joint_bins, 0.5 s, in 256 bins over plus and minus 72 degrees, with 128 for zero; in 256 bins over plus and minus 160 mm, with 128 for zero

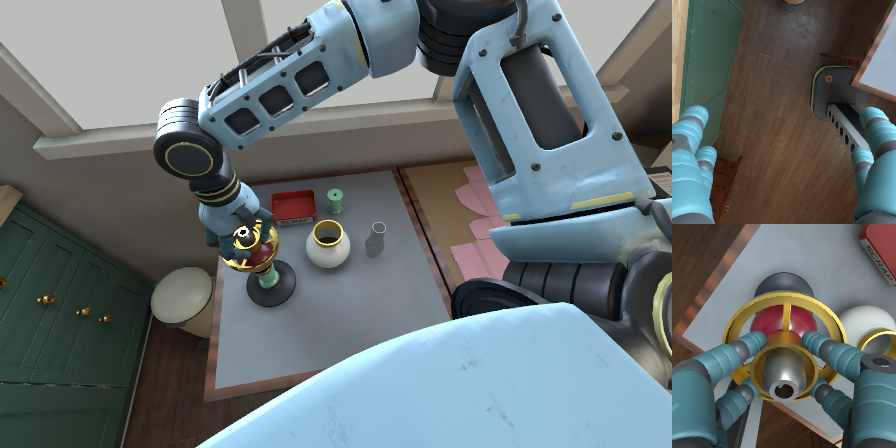R joints 120 13 -118 103 116 -66 143, 403 -2 219, 0 0 -100, 41 -91 0, 25, tips 19 -20 130, 19 21 130, -19 21 130, -19 -21 130. L joints 29 134 -13 102 -47 102 -90, 299 458 461, 0 0 -100, 0 -100 0, 112, tips 19 66 131, 19 -66 131, -19 -66 131, -19 66 131. Torso joints 758. Base. Head -28 56. Camera 115 -32 626, 49 -27 -83, -47 -88 0

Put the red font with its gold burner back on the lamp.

126 130 130 128 126 125 111 108 128 114 129 128 146 131 128 146 131 128 110 131 128 128 128 128 128 128 128 255 128 128 128 128 128 128 128 128 128 128 128 128 128 128 128 128 128 128
